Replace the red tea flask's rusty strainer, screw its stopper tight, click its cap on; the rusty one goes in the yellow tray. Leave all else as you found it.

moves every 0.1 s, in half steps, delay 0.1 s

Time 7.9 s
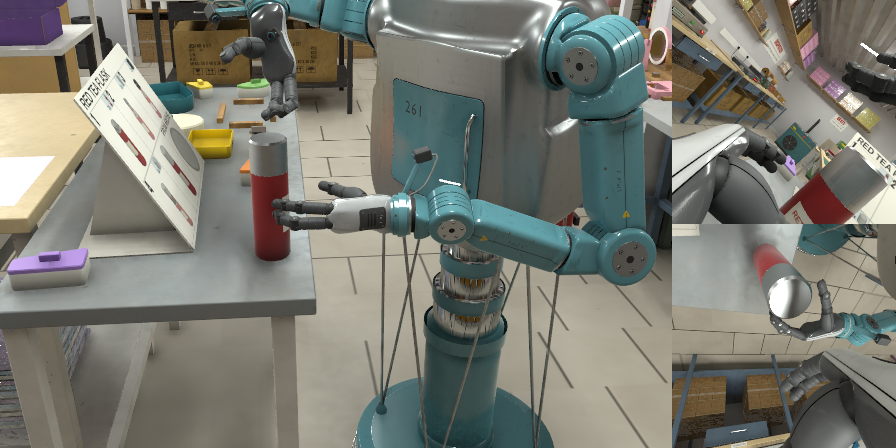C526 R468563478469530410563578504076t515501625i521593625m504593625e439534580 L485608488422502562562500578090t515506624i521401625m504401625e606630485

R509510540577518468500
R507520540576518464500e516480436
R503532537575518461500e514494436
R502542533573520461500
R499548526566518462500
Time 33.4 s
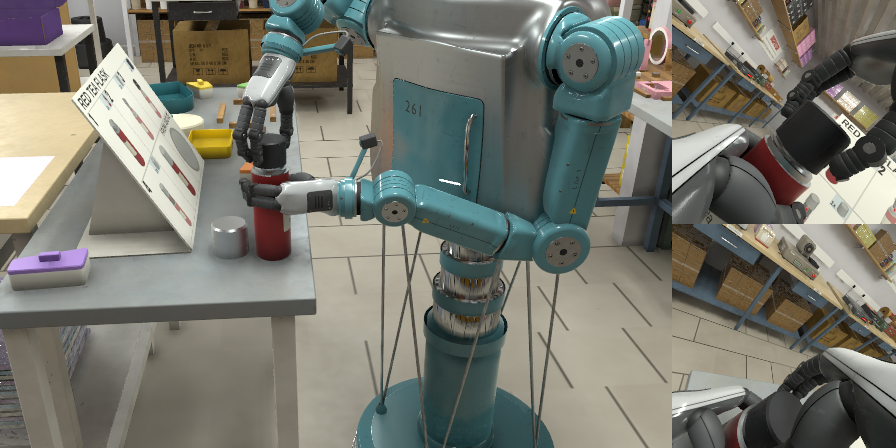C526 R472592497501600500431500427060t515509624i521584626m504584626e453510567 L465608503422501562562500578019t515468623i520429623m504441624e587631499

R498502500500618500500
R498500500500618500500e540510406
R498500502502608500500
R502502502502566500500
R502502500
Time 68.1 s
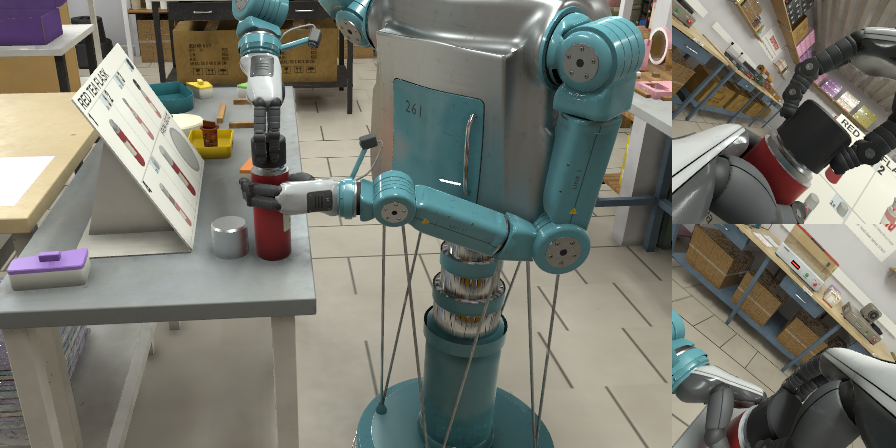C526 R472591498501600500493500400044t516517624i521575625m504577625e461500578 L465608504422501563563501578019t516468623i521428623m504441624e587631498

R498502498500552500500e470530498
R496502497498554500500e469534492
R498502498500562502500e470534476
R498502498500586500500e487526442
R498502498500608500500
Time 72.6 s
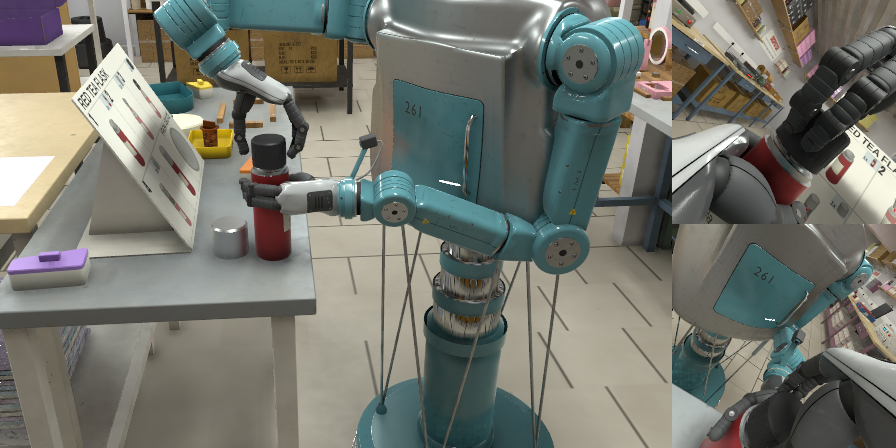C526 R471592498501600499599499512060t515509625i522585625m504584625e440549559 L465608503422501562562500578019t516468623i521428623m504441624e587631499

R497500495501390504500e542482410
R497502495501390504500e547452424
R496498497501402504500e545436444
R498496500501444504500
R498498500499482504500
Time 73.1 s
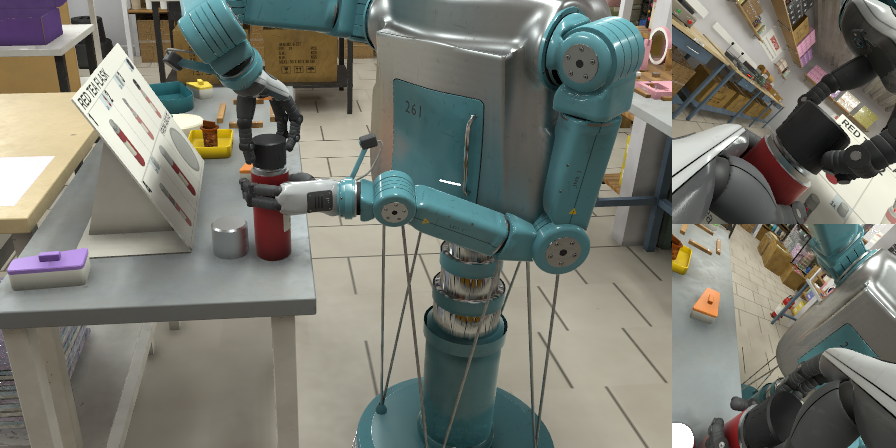C526 R471592498501600501549499587060t515509625i522585625m504584625e450540542 L466608503422501562562500578019t515468623i521428623m504441624e587632499

R498500500500498502500
hold
Rt500503500i500496500m500496500
Rt500509500i500491500m500490500
Rt500511500i500488500m500488500
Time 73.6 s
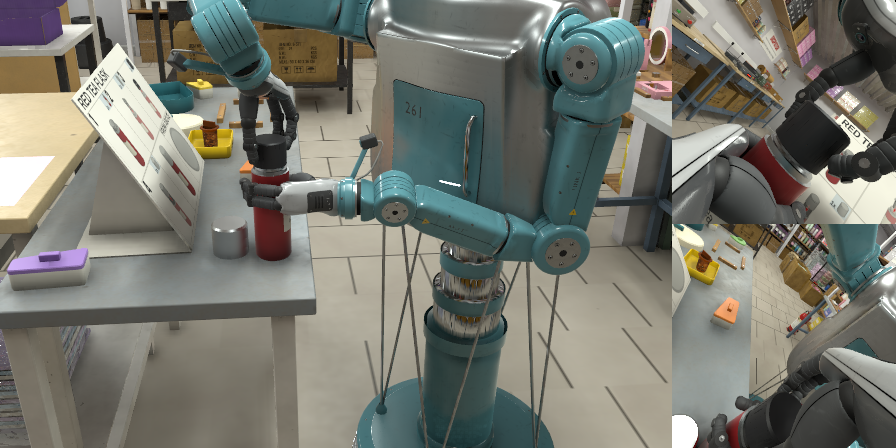C526 R471592498500600501548500588057t515510625i521583625m504582625e451540542 L465608503422501562562500578019t515468623i521428623m504441624e587632499

Rt500511500i500488500m500488500
Rt500501500i500499500m500499500
Rt501514497i499492498m500496498
Rt502527494i499485496m500492497
Rt502533491i499480495m500489496
R500500500500514500500i499480495e498492508
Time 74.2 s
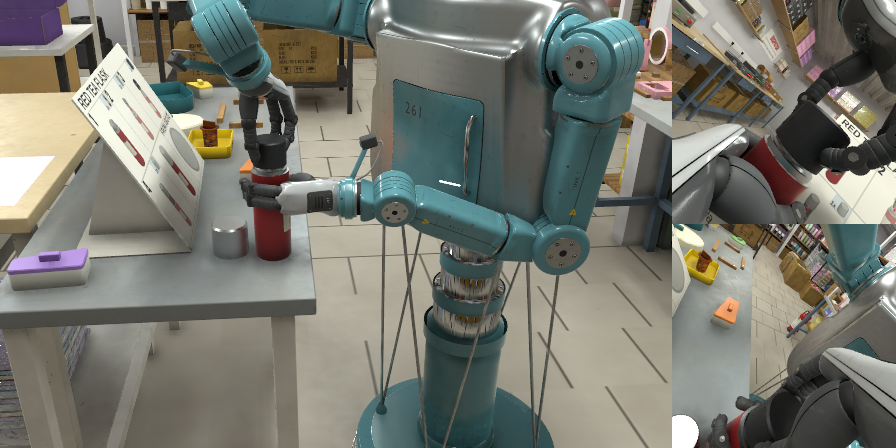C526 R471592498500600501548500588045t516516624i522576625m504576625e451540542 L465608503422501562562500578019t515468623i521428623m504441624e587632499

R500500502500558500500t502533491i499477495m501486497
R502500502498600500500e464500560
R502502502498618500500
R500502500500620500500e461490596
R500500500500622500500
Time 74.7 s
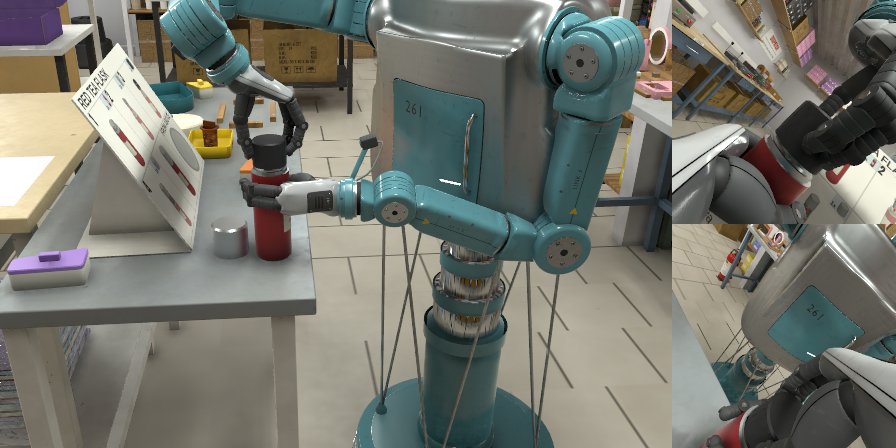C526 R471592498500600501599500513044t515516624i522575626m504576626e443539558 L465608503422501563563500578019t515468623i521428623m504441624e587631498

R500502500500622500500e477478608 Le502500502
R498502500498622500500
R498502500498618502500e502456596
R498502500498608502500
R498502498500598500500e530422544
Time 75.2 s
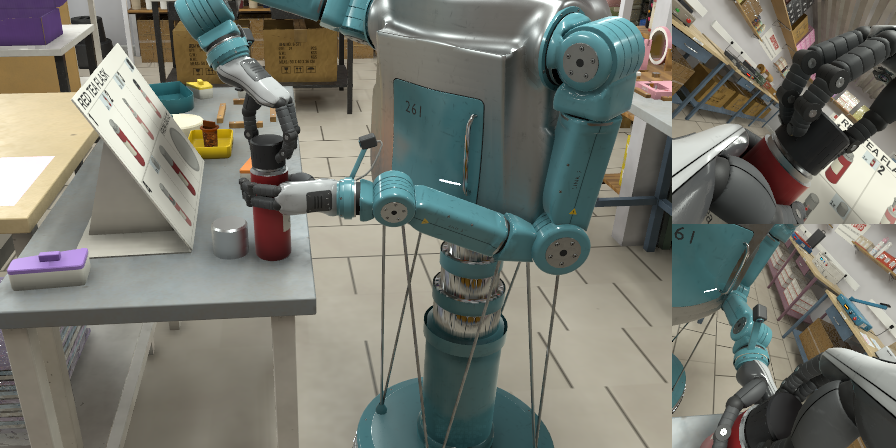C526 R472592498500600500560500420044t515516624i522575626m504576626e441529582 L465608503422501563563500578019t515468623i521428623m504441624e586632498

R498500500500580500500
R500500500500556502500
R500502500500542502500e547426487
R498502500500538502500
R498500500502538502500t503526494i498483496m500489497
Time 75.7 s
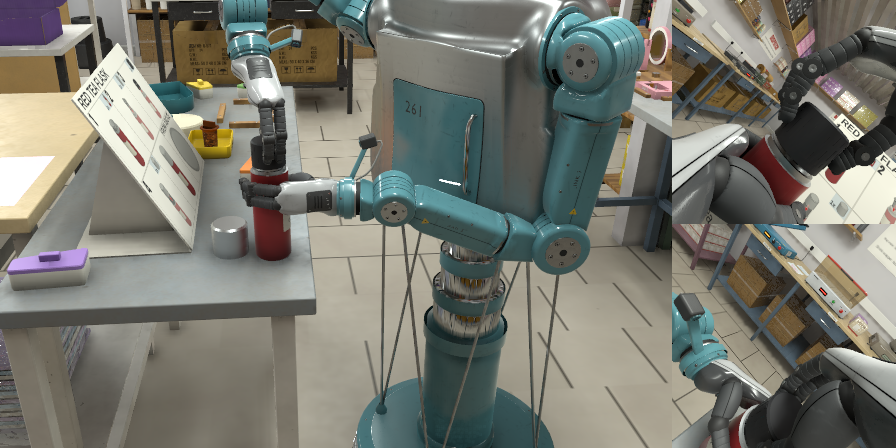C526 R472592497501600499516499401044t515516625i522575626m504576626e453508582 L465608503422501563563500578019t515468623i521428623m504441624e586631498

R498500502502538500500t503527494e559438471
R498502502502538500500t503530492i498481495m500488496e532470484
R500502502502544500500t501528493e501500496
R500502500502550500500t501531491i499479494m501487496e478520500
R498502498500554500500t502533490i499478494e468532496
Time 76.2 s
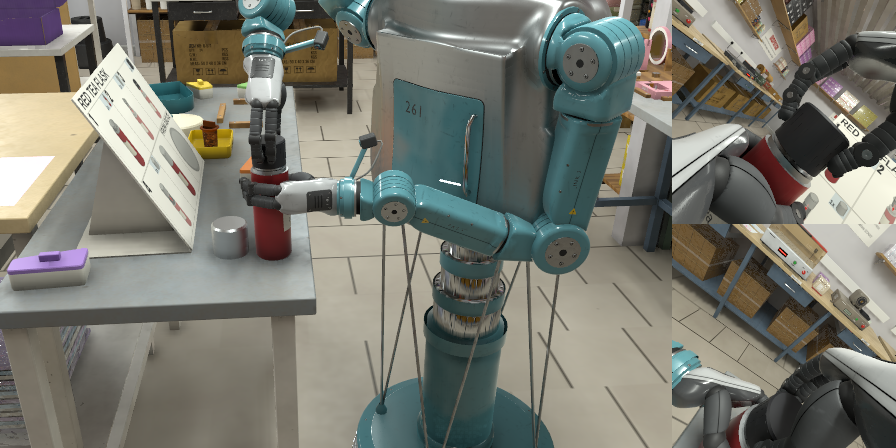C526 R472592497501600500476500403044t516516624i522575625m504576625e459502578 L465608504422501563563501578019t515468623i521428623m504441624e587631498

R498500500500554502500e472532486 L500502498500500500500
R498500500500570502500e474534465
R498502500500598500500
R498502498500616498500
R498500498500620500500 L503502496
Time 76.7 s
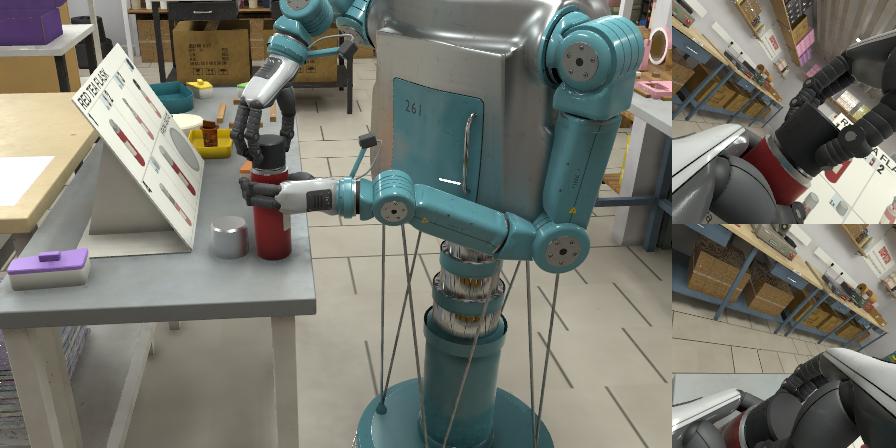C526 R472592497501600499418500442044t516516624i522575625m504576625e458506565 L465608504422502563563501578019t515468623i521428623m504441624e587631498

R496500499500620500500e525528401
R496500501502620500500e511546412
R498500502502590500500
R502500500502542502500
hold
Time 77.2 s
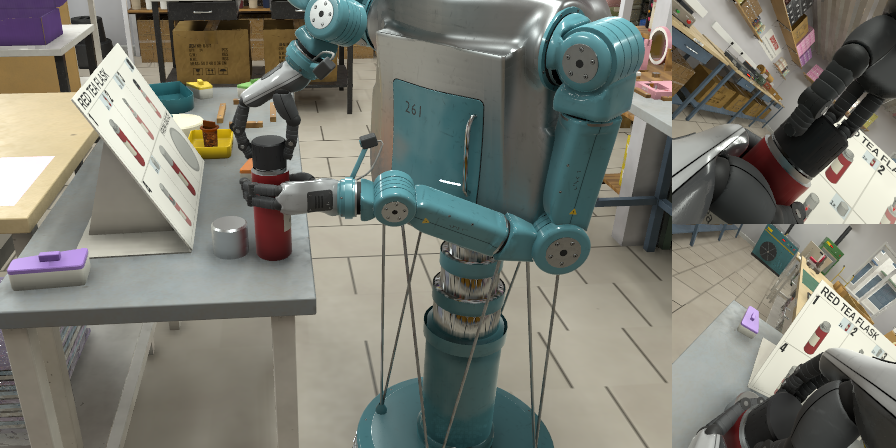C526 R471592497500600500403500524044t516516624i522575625m504576625e463512546 L466608503422502563563501578019t515468623i521429623m504441624e587631498

hold
Rt501532492i499480495
Rt500516498i499490499m500494499
Rt500499500i499500500m500500501
Ri500501500m500501500
Rt500499500i500501500m500502500
Rt500499500i500501500m500502499
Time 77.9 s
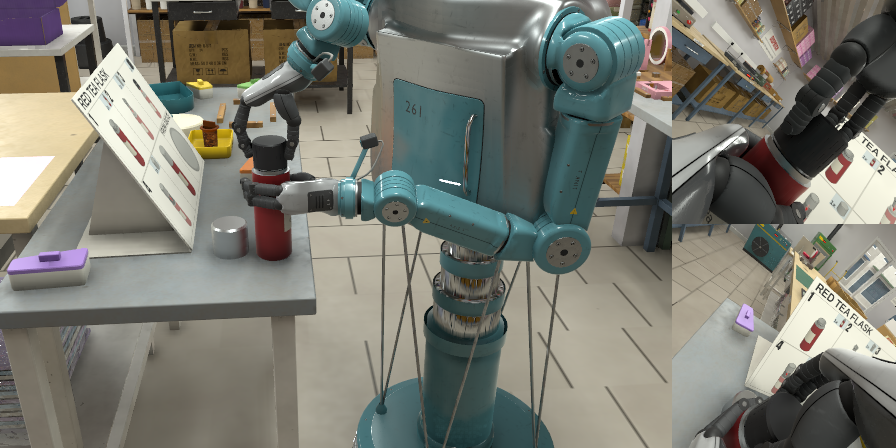C526 R471592497499600500403500524050t516513624i522578626m504578626e463512546 L466608503422502562563501578019t515468623i521429623m504441624e587631498

Rt500497500i500503500m500503500
Rt499493500i499508500m500507500
R498500500t499495500m500505500 Lt502478493
Rt499498500i499504500
hold
R500500500500472500500
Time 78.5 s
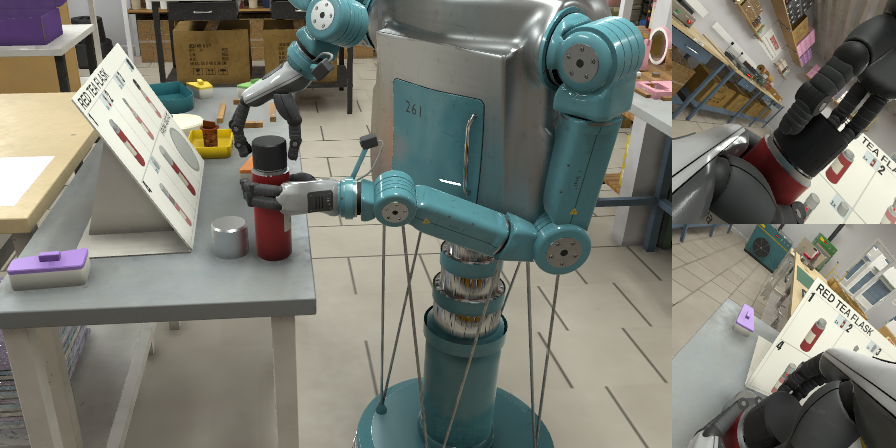C526 R471592497500600500403500523061t515508624i521585626m504584626e463512546 L466608503422502563563501578019t516468623i521429623m504441624e587631498

R500500500500428500500
R502500502500400498500
R502500502500392498500e450506588
R502500500498390500500
R502500500498390500500e449528604
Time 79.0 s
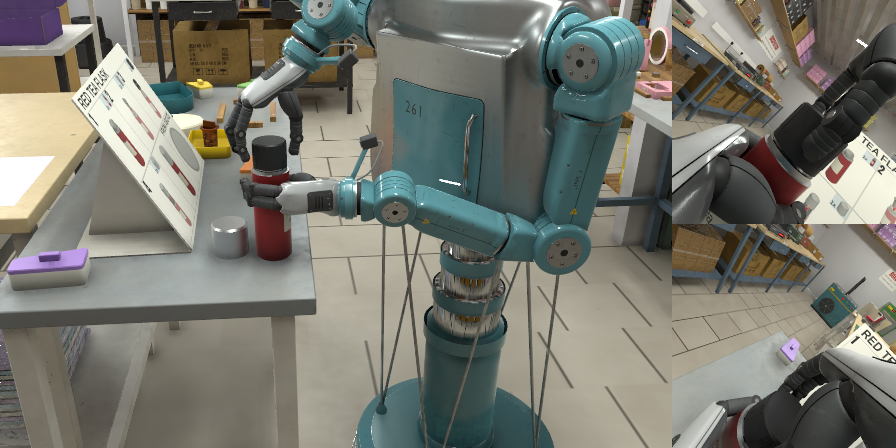C526 R472592497500600500413500451061t515509624i521585626m504584626e452513565 L466608503422502563563501578019t516468623i521429623m504441624e587631498

R502500502500392500500
R501500504500394500500e468536592
R499502504500402498500e484520570
R498500502500416498500
R496498497498426498500e480540529
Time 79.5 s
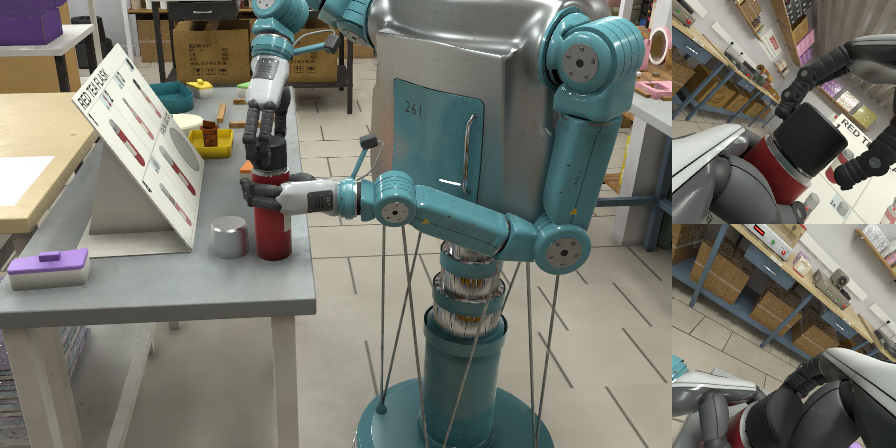C526 R472593498500600501489501401061t515509624i521585626m504584626e445520585 L466608503422502563563501578019t516468623i521429623m504441624e587631498

R498500498498426498500e468572516
R498500500500424500500e464592505
R498500502500422500500e468600488 Le500502502
R498502502500412500500e477590469
R498502502500400500500
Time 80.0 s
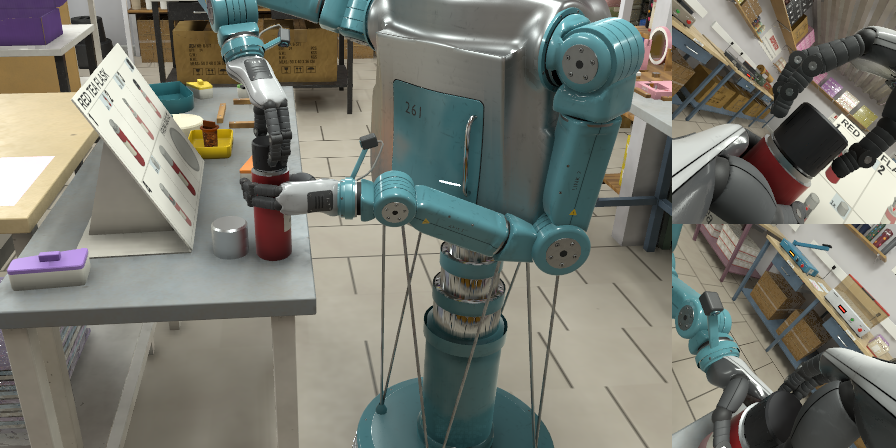C526 R472592498500600501556500417061t515509624i521585626m504584626e437542584 L466608503422502563563501578019t516468623i521429623m504441624e587631498

R498502500500392500500
R498502500500390500500
R498502500500390502500e515516401
R500500500500388502500e525496401
R498500498502388502500
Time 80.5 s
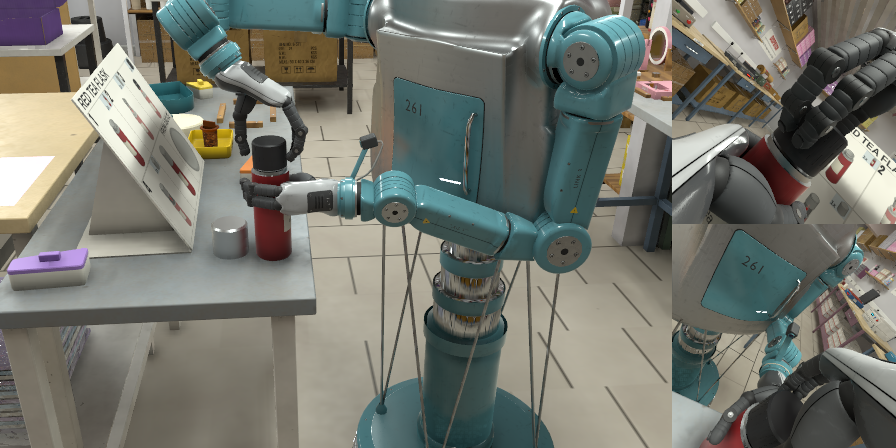C526 R471593498501600500599499512061t515509624i521585626m504584626e440549561 L466608503422502563563501578019t516468623i521429623m504441624e587631498

R498498498501390504500e539488406
R498502498501390504500e544464419
R499500496499392504500e550434430
R498498498499422504500e539442455
R498500500501466504500
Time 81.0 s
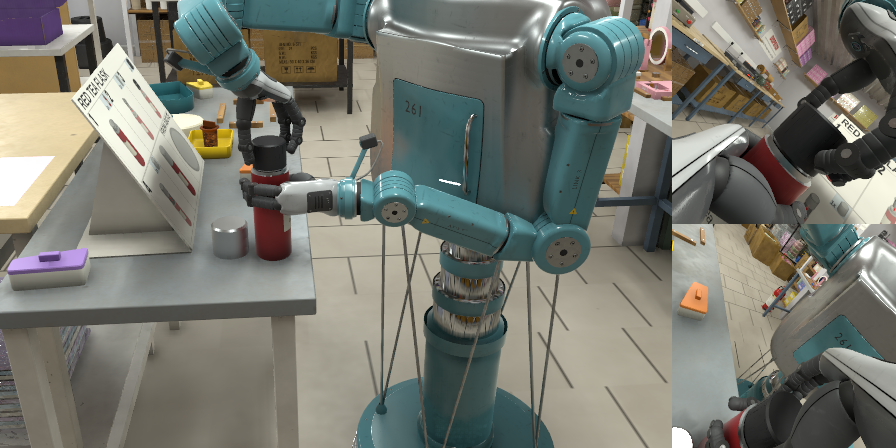C526 R472592497501600500551500586061t515509624i521585626m504584626e450540542 L466608503422501563563501578019t516468623i521429623m504441624e587631498

hold
hold
Rt500502500m500499500
R500500500500500500500t500508500i500494500m500493500
Rt500513500i500489500m500488500
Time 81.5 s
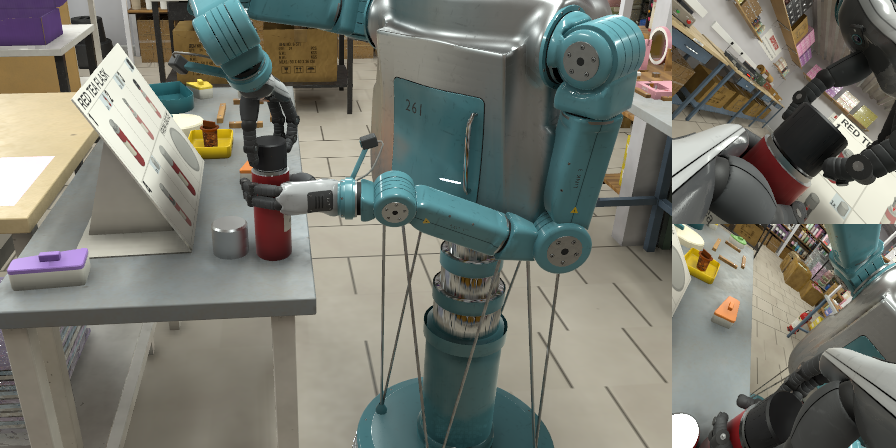C526 R471593498500600500548500588060t515510624i521585626m504584626e451539542 L466608503422502563563501578019t516468623i521429623m504441624e587631498

Rt500512500i500489500m500488500
Rt500498500i500488500m500494500
Rt501508499i500495499m500497499 Lt500478493i500506500
Rt502522496i500488497m500494497
Rt503535491i499482495m501491496
Rt502534491i499480495m501489497
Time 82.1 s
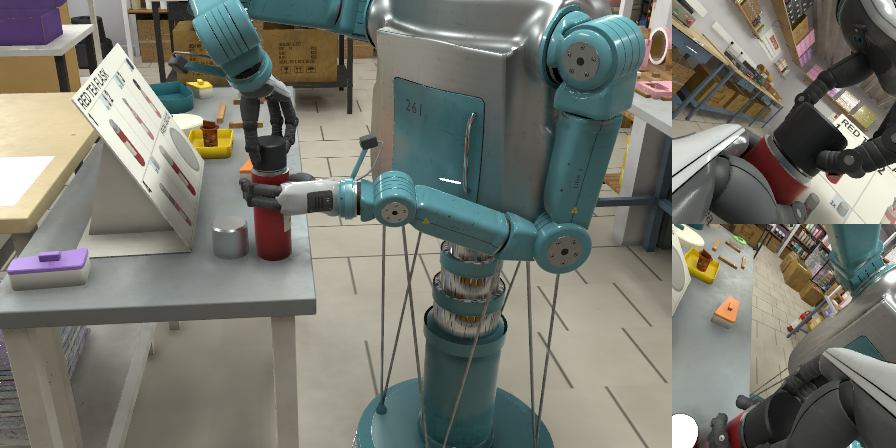C526 R471593498500600500548500588045t515516624i521576626m504576625e451540542 L466608503422501563563500578019t516468623i521428624m504441624e587631498

R500500500500532500500t503534490i499478494m501486496
R500500500500576500500e474502540
R500500502500602500500
R500500502500610500500e462492580
R500500500498610500500
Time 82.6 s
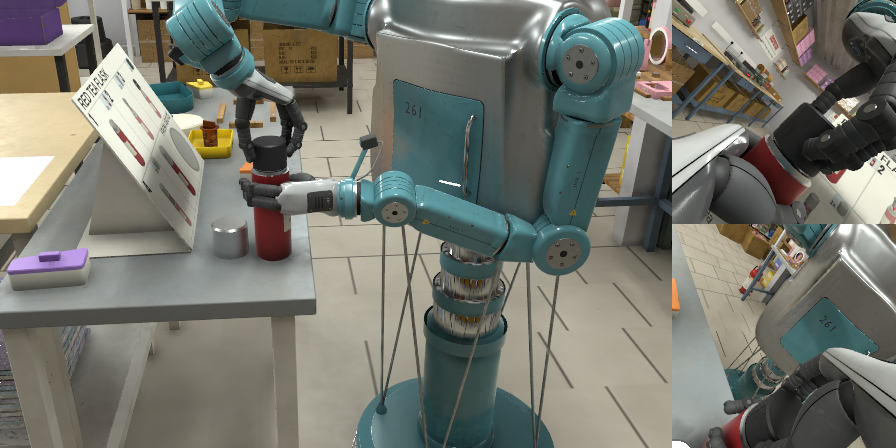C526 R471593498499600501595500531044t515517624i522576625m504576625e444539553 L465608503422502563563500578019t515468623i521427624m504441624e587631498

R500500500498610500500e469488598
R500500500500610500500
R498500500500612500500e488470595 Le501502504
R498500500498612500500
R498500500498610500500e514440576
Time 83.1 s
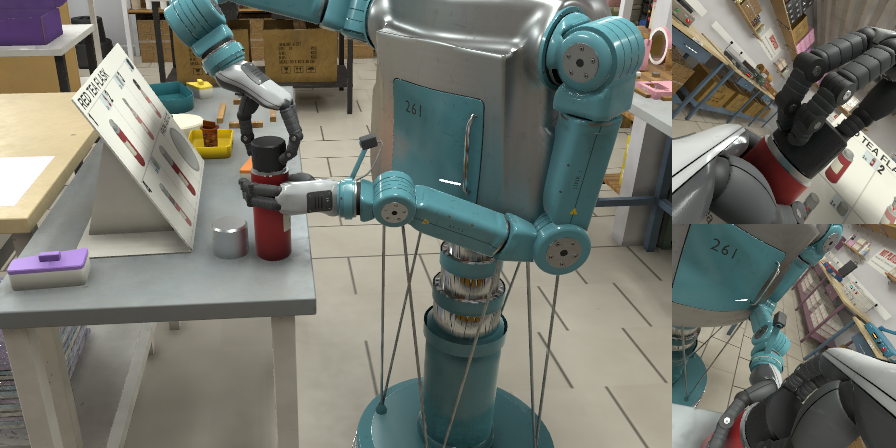C526 R472593498500600501576501435044t516517624i522576625m504576625e440533577 L465608503422501563563500578019t515468623i521427624m504441624e587631498

R498500500498600500500
R500500498498586502500
R500500498500576502500e564386494
R500500500500564500500
R498498500500550500500e578406466
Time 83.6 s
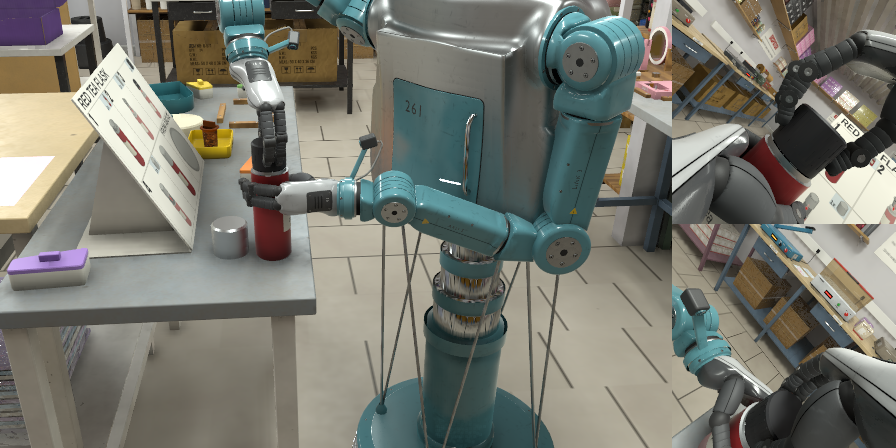C526 R472593497500600500520500402044t516517624i522576625m504576625e453508581 L465608503422501563563500578019t515468623i521427624m504441624e587631498

R498498502500540500500e554444474
R500500502500538500500e532470484
R500500500502540500500e505496495
R500500498502546500500e479520502
R498500500500568500500e463540493
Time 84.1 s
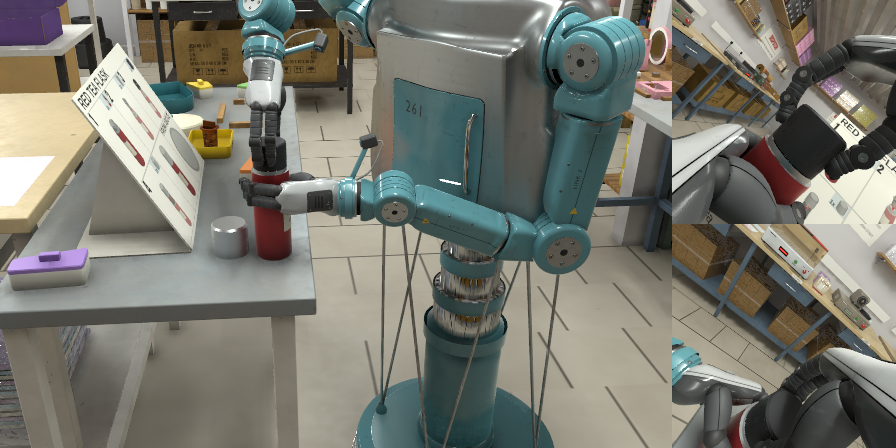C526 R472593497500600501482501402044t516517624i522576625m504576625e458502578 L466608504422502563563501578019t515468623i521428624m504441624e587631498

R498500500498592500500e466544465
R498500498498606500500
R498500498500608500500
R500500500502598500500
R498498502500582502500
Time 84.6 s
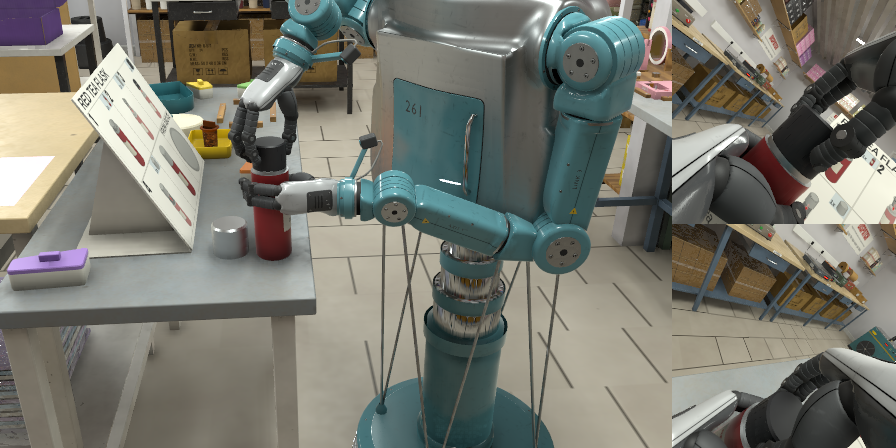C526 R472593497501600500409500459044t512516624i523575625m505577625e460505561 L465608504422502563563501578019t515468623i521428624m504441624e587631498

R498498502500562502500
R500500500500544500500t509534491e506512467
R500500502502526500500
Rt517534491i497480495
hold
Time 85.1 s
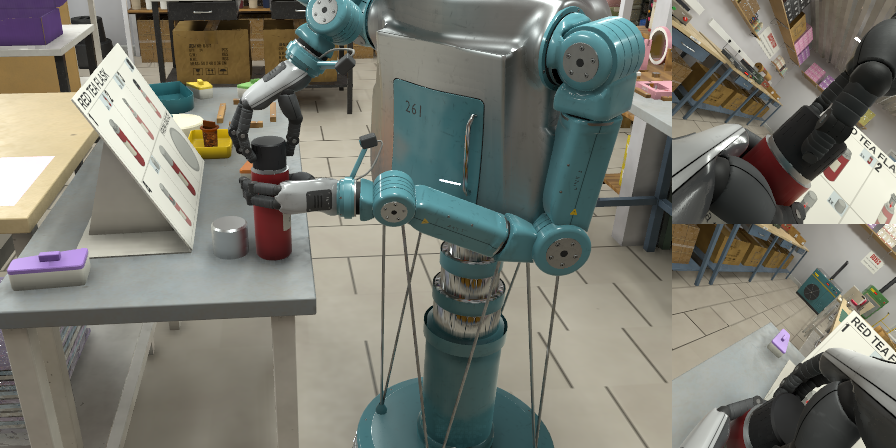C526 R472593497500600499401499484044t506517623i523574625m506577626e463507553 L465608504423502564564501577019t514469623i521428624m504441624e587631497

Rt519535491
Rt514527495i498485497m499488497
Rt502509499i499495499m500496499
Rt496499499i500501500m500501500
Rt496499499i500502500m500501500
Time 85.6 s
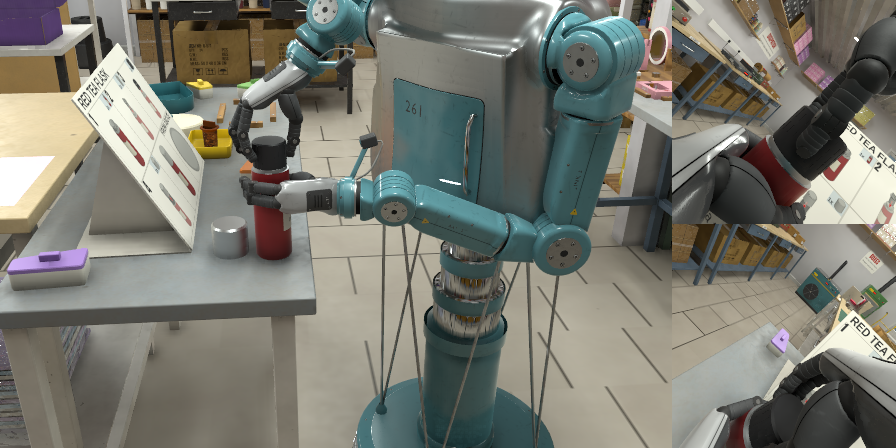C526 R472593497500600499401499484047t508515624i524575625m506579626e463507553 L466608504423502563564501577019t514469623i521428624m504441624e587631497

Rt498498500i500502500m500502500
Rt498498500i500502500m500502500
Rt500494500i499505500m500505500
Rt504491500i498512500m499510500
Rt507490501i498514500m499512500
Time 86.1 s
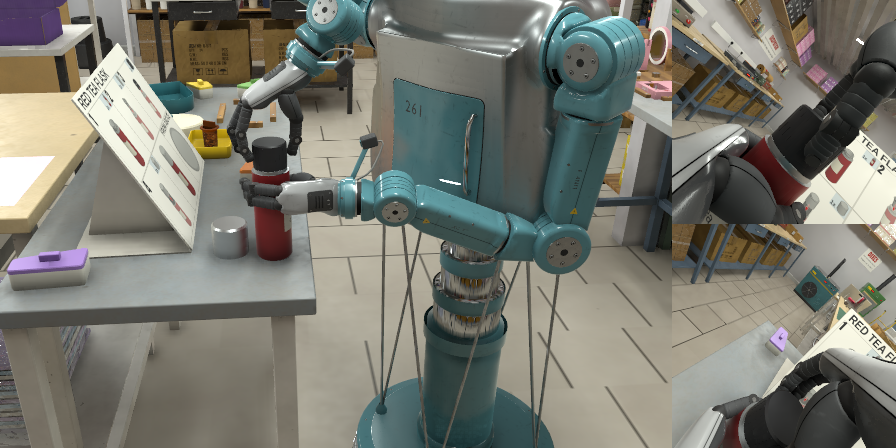C526 R472593497500600500401500485064t509507624i523585626m505587626e463507553 L466608503422502563563500578019t515469623i521428624m504441624e587631498

Ri498509500m499507500
Rt504497501i499503500m499501500
Rt503500500
R498498500
R498488500 Lt502478493i500507499
R500476500
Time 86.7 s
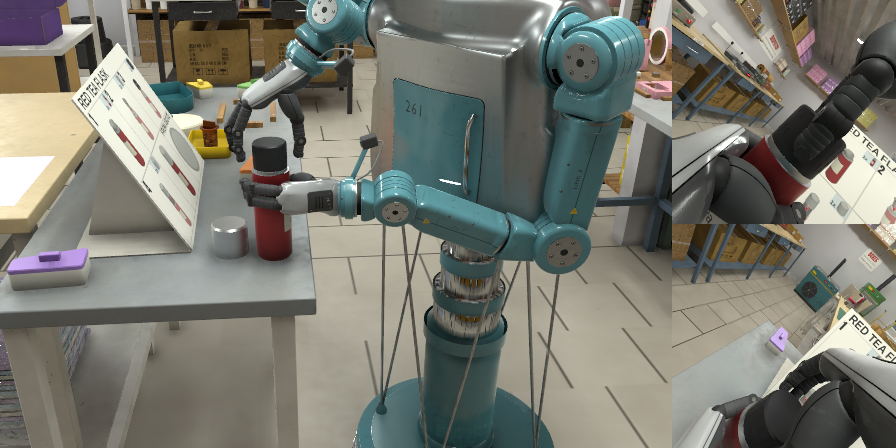C526 R471592497500600500401500485072t515503624i521591625m504590626e463506554 L466608503422501563563500578019t515469623i521428624m504441624e587631498

R500462500
R500456502
R495468515500490500500 L500498498
R486488532500480500500 L502496492
R478518543500468498500 L503494484
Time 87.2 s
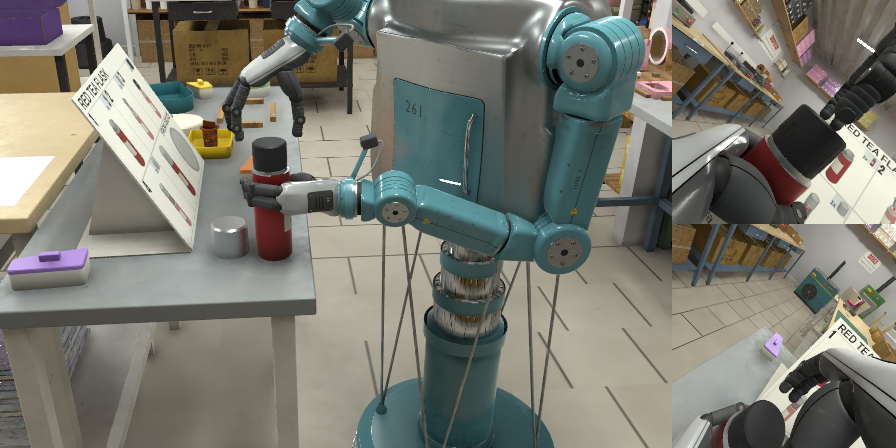C526 R470584500500600500402500478072t515503624i521591625m504590626e461503562 L466608503422502563563500578019t516469623i521429624m504441624e587631498

R473540544500458498500 L507494475
R471556533500450500500 L510496469
R470562521500446500500 L510498467
R469564502500446500500e445570551 L509502475
R470564488500446500500e444586546 L505504487
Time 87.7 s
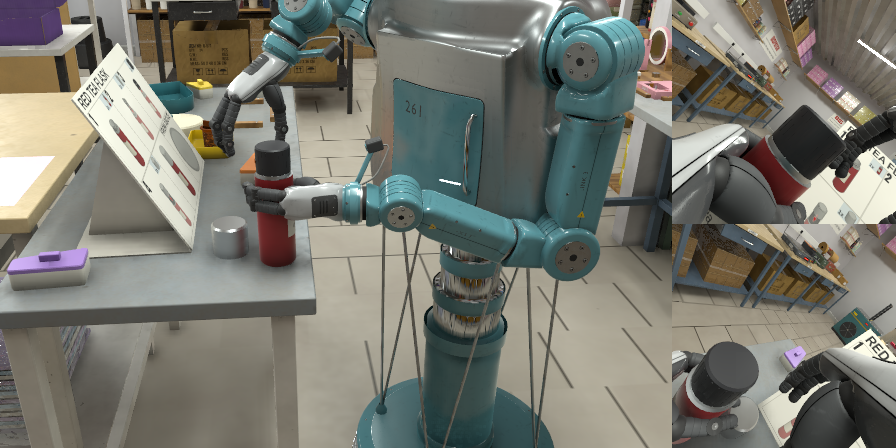C526 R462598507500600500422500437072t515503624i521591625m504590626e447516579 L468608496422501563563500578019t515469623i521429624m504441624e589631491

R468562476500448500500e453592534 L501502494
R469558470500452500500e463588525
R473554468500458500500
R479550473498468500500e486550499
R487538481498480500500e488542500
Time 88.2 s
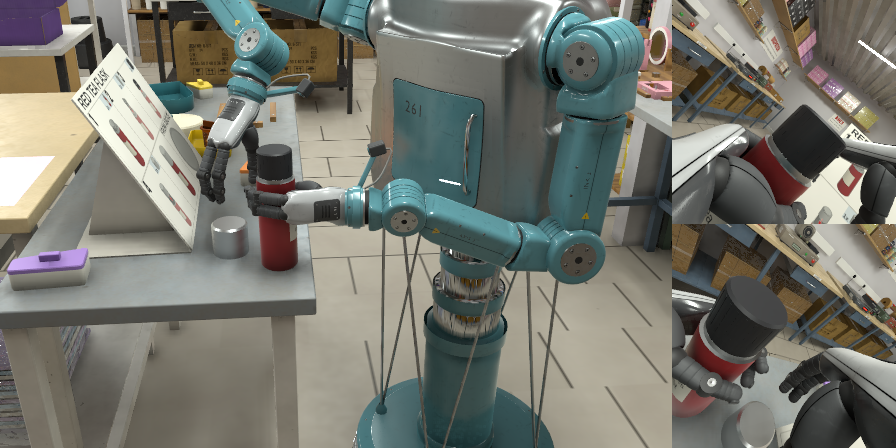C526 R455613500500600501454501411072t515503624i521591625m504590626e439536583 L468608495422501563563500578019t515469623i521429624m504441624e589632490

R495526493e494530501
R498514498e496518501
R500504500500500500500
R500500500
hold
